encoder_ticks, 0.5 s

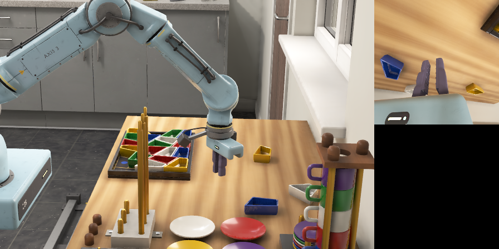R joints -4 49 5 86 -18 53 -38, 641 72 68, -1 1 -100, -56 83 2, 13. Torso joints 513. Base. Camera 632 -1364 678, -5 94 -33, 100 5 1
2004,2605,2103,3030,1845,2649,1613,13,513,0,0,2048

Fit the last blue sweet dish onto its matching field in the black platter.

1931,2718,1926,2794,1974,2794,2102,13,513,0,0,2048
